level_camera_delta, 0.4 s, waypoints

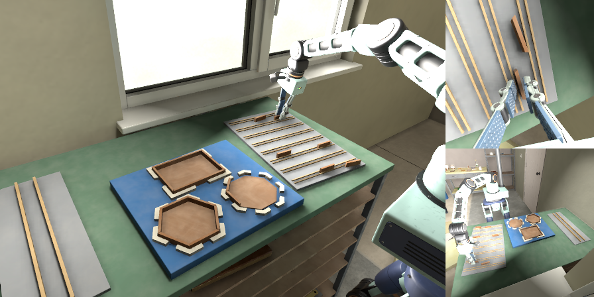R 265 581 1163, -10 98 18, -47 -21 86, 17. Base. Camera 620, 2 55 83, 100 -4 0

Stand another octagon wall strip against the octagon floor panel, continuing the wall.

R502500498501500500483 B500500500
